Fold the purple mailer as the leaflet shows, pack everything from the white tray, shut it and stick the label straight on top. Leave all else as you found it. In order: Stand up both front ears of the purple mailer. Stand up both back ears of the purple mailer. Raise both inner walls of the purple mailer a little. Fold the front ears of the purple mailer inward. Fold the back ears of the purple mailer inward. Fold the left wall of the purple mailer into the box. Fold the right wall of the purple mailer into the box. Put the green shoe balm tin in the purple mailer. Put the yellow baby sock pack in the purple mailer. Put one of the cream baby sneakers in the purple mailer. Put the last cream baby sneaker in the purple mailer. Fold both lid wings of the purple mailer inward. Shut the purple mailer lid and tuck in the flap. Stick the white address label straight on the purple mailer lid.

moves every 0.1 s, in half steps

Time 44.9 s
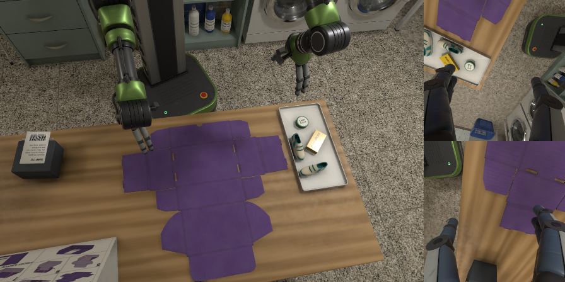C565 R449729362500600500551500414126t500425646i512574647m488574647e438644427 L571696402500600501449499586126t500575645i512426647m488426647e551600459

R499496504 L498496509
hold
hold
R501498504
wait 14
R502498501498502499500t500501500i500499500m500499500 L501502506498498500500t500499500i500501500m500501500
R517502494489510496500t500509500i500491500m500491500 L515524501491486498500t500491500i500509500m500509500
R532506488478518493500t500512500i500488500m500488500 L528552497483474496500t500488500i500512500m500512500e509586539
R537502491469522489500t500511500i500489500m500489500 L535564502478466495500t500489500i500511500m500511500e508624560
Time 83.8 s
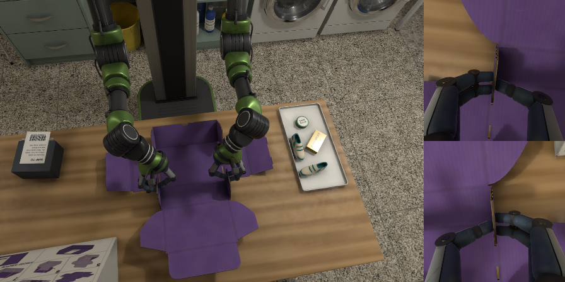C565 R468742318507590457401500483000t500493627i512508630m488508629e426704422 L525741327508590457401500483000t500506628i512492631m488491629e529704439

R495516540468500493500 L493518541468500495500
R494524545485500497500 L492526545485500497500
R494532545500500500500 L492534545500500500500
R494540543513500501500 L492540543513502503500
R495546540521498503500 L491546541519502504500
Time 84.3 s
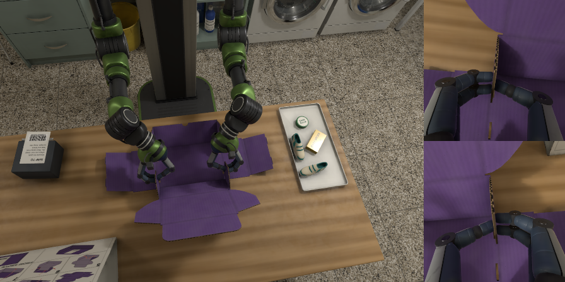C565 R467743325509583446401500484000t500494626i512508629m488508630e423709435 L524743334510583446402500483000t500505627i512491630m488491630e528709452

R494548536523498503500t500513492i500486493m500486491 L492550537524502505500t500486491m500514491
R495552532525500502500 L493554532524500505500
R497548523521500503500t500512493m500485489 L495548524521500503500t500488493m500515489
R497534515 L497536515
hold
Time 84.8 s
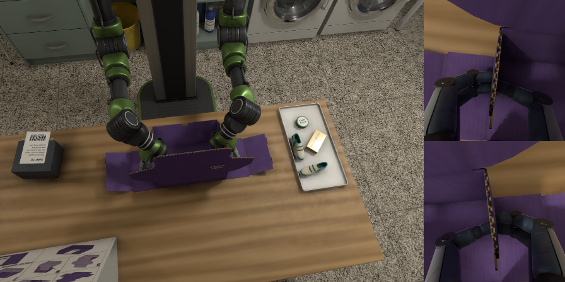C565 R466750331507590456401500483000t500495626i512509629m488509632e423710435 L522750340508590456401501483000t500505626i512491630m488490631e528710453

R499514504t500512494m500484488
hold
Lt500488494m500516488
hold
Rt500506497i500492497m500491494
Rt500500499i500499500m500499500
Rt500498500i500501500m500501500
Rt500497500i500503500m500503500 Lm500516487
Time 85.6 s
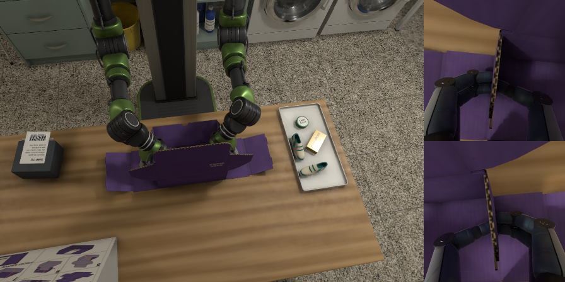C565 R466751331507590457401500483000t500493626i512509629m488510632e423709435 L522750340508590457401501483000t500505626i512491630m488491631e528709453

Rt500496501i500504500m500504500
Rt500491501i500508500m500510500
Rt500482502i500516501m500520500
Rt500478502i500519501m500523500 Lt500489495m500517486
Rt500483502m500525500
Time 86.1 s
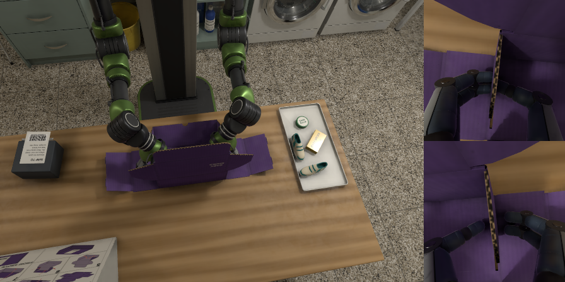C565 R466752331507591458401500483029t500477628i512523630m488522628e423709435 L522750340508590457401501483000t500505626i512491630m488491631e528710453

Rm500523500
Rm500518501
hold
Rm500507502
Rm500503503
R499488502500500498500m500502503 Lm500517485
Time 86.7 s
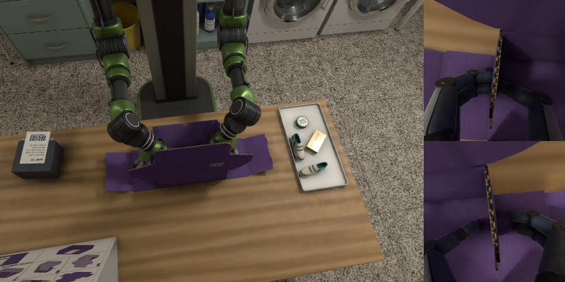C565 R466752332507591458401500483052t500467629i512532630m488541628e423709435 L522750340508590457401501483000t500505627i512491630m488491631e528709453

R496460511495498495500m500500504
R496432517492498492500m500498503
R497414521489496490500m500492500 Lt500490496
R498406525489496488500m500491499
R498404525487496489500 Lm500518484
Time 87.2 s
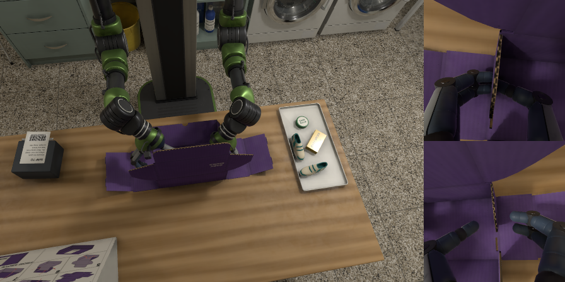C565 R466737335513587453402504481049t500467629i512532630m488535631e422711439 L522750340508590457401501483000t500505627i512491630m488491631e528710453

R501410539488494484500
R509418557487488478500m500498500
R516432576487482472500
R523446589488478468500
R524462595486478466500
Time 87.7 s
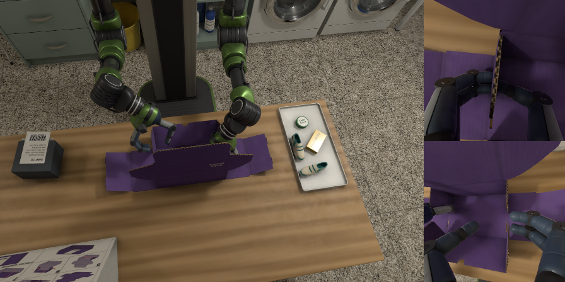C565 R469723348532579448406518471047t500467629i512532630m488532631e419713449 L522750340508590457401501483000t500505627i512491630m488491631e528710453

R522476593480480468500
R514492585471484474500
R505508573463488482500
R500514553466494487500 Lt500490497m500518483
R499514531478498493500
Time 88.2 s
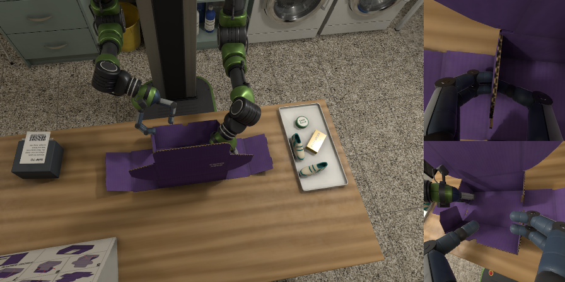C565 R471722362548562438413525458047t500467629i512532630m488532631e415713470 L522750340508590457401501483000t500505627i512491630m488491630e528709453

R499506513
R499502504496500499500
hold
hold
R500500500
R501508496498500500500
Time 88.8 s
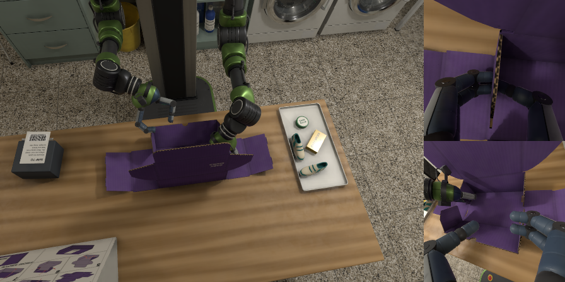C565 R471722363548560436413524457047t500467629i512532630m488532631e414713474 L522750340508590457401501483000t500505628i512491630m488491630e528709453

R502520489494500499500
R503524479498500500500
R505520468511500502500
R506512457523500503500
R507508453534500504500
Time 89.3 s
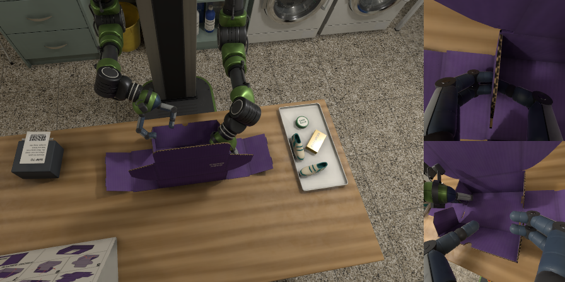C565 R471725360548560437413525457047t500467629i512532630m488532630e415713469 L522750340508590457401501483000t500505628i512491630m488491630e528709453

R509508451541500507500 Li500515492m500518482
R508512449543500506500m500502501
R508516449545500506500
R507518451545500506500m500503502
R505522454545500506500m500504502
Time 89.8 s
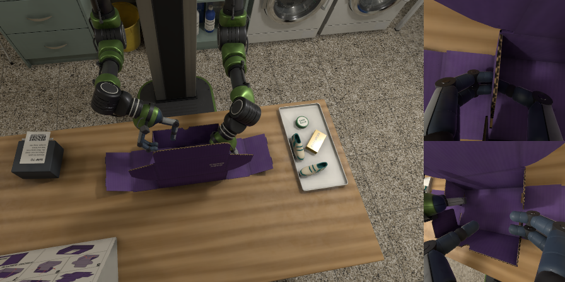C565 R473727349545579457412532466046t500467629i512532630m488530629e419713448 L522750340508590457401501483000t500506628i512491630m488491630e528709453

R506524455545500506500
R507528459543500506500m500505502
R506530464538500505500m500505502
R505532470534500504500m500505503
R503534479525502502500
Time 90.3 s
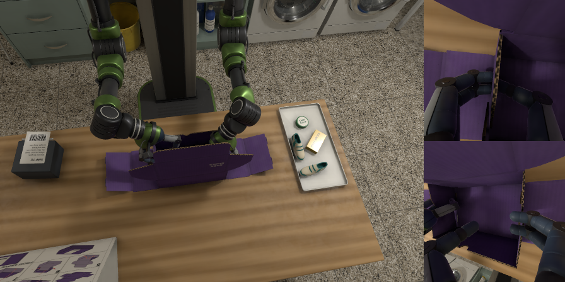C565 R475732341541589481410535475047t500467629i512532630m488532630e422708430 L522750340508590457401501483000t500506628i512491630m488491630e528709453

R502530489519502502500
hold
hold
R500520502i500503502
Rm500506503
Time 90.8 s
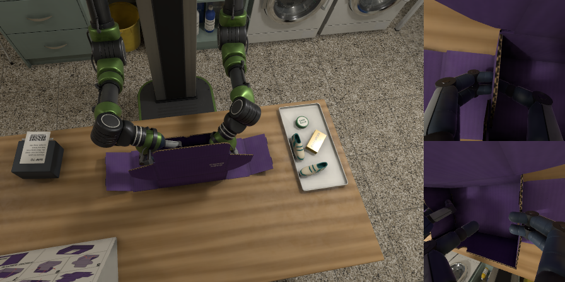C565 R474734339538591487409535478046t500467629i512530629m488530630e423706426 L522750340508590457401501483000t500506628i512492630m488491629e528709452

Ri500504503
hold
Ri500505504 Lt500495499i500508497m500510492
Rm500507504 Lt500499500i500501500m500501500
Ri500506504 Lt500502500i500499500m500499500
Lt500503500i500497500m500497500
Ri500507504m500507503 Lt500504500i500496500m500496500
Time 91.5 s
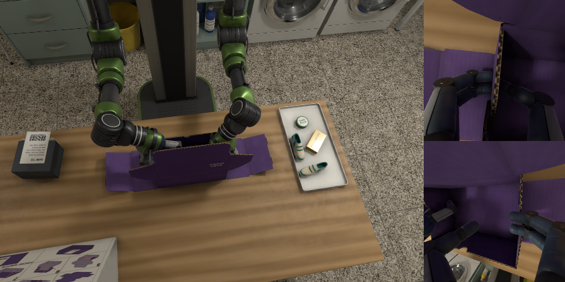C565 R474734339538592487409534478046t500467629i512530630m488531631e423706426 L522752341508590458401500483002t500508628i512489630m488490629e528709452

Lt500510500i500492500m500491501
Ri500508504m500507503 Lt500513500i500491500m500486501
Rm500508503 Lt500510501m500485502
Ri500509504 Lm500486502
Lm500489503
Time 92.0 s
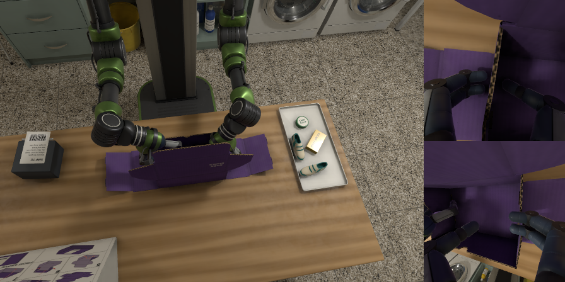C565 R475733339538592486409534478046t500467629i512530630m488532631e423706426 L522752341507591458401500483025t500521629i512480630m488477628e528709452

Ri500509505
Ri500510504
L502486500499502502500m500495504
Ri500510504 L503456503496504507500m500496504
L501426506495506512500m500498503
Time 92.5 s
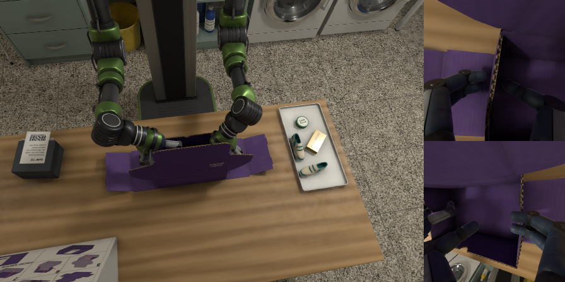C565 R475733339538592486409534478048t500467629i512531630m488533631e423706426 L522748341505590457401498484028t500521629i512480630m488471632e528709453

Rm500506502 L500406508493508512500m500506500
L504400509493508514500m500508498
L509398512495508515500
L534412521502508516500
L567440533510508518500m500502499
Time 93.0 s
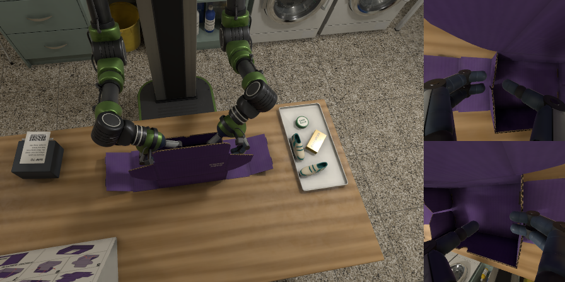C565 R475733339538592486409534478048t500467629i512532630m488533631e423706426 L525729344494589454401488490025t500521629i512480630m488479631e530709452

Rm500505501 L599470545519508520500
Ri500510504 L619492550523506519500m500501500
Ri500510504m500504501 L626510546522506515500
Ri500510505 L627526540517504510500
L624542530
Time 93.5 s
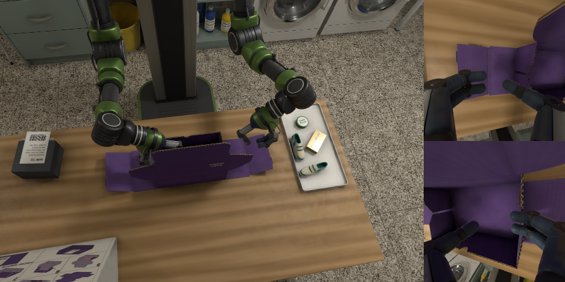C565 R475733339538592486409534478048t500467629i512532630m488534631e423706426 L546728353482592466403478492024t500521629i512480630m488480630e539707448

L623552524
Rm500502501 L601548519502500501500
L564532512
L528516506502500500500
hold
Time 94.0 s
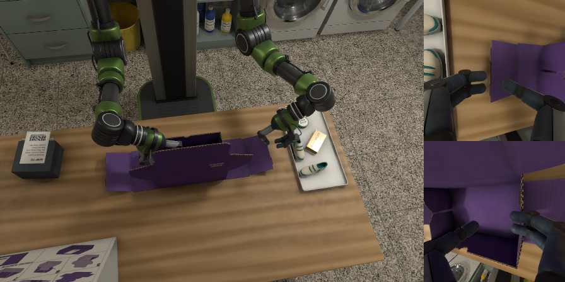C565 R475733339538592486409534478048t500467629i512532631m488534631e423706426 L564736356480593468403476492024t500521629i512480630m488480630e546705447

Ri500511505m500501501
hold
hold
Rm500500501
hold
L499500496
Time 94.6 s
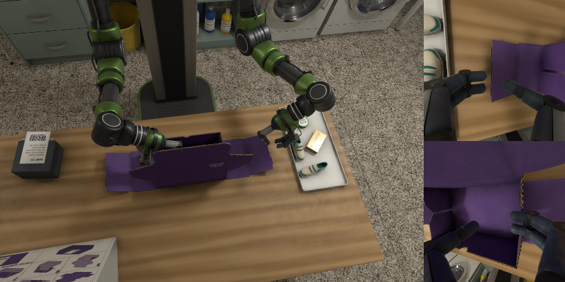C565 R475733339538592486409534478047t500467629i512532631m488532631e423706426 L564736356481593468403477492024t500521629i512480630m488480630e546705447

hold
hold
hold
hold
L491522498
L485542497
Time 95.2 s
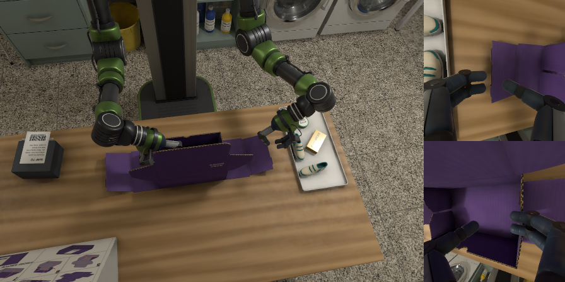C565 R475733339538592486409534478047t500467629i512532631m488532631e423706426 L564737356481593468403477492024t500521629i512480630m488480630e546705447

Ri500512505 L479550497
L476544495
L474532496
L475518498
L472494496
